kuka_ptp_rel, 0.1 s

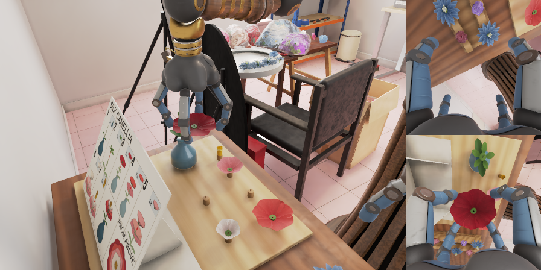R joints -94 -41 94 102 41 -101 -117, 557 -502 234, 1 -1 -100, -59 81 -1, 104, tips 0 -61 178, 64 0 179, 0 63 179, -64 0 179. L joints -80 44 86 103 -45 -102 73, 582 28 260, 0 0 -100, 0 -100 0, 195, tips 0 110 179, 110 0 179, 0 -110 179, -110 0 179. Torso joints 628. Camera 939 -42 601, -55 -62 -56, -72 69 -5

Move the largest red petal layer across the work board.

R: PTP_REL {A1 1.69, A2 -2.09, A3 -0.85, A4 0.68, A5 2.11, A6 0.43, A7 -0.21}
R: GRIP(100.9)
L: PTP_REL {A1 0.01, A2 -0.03, A3 0.04, A4 -0.04, A5 0.05, A6 0.05, A7 0.00}
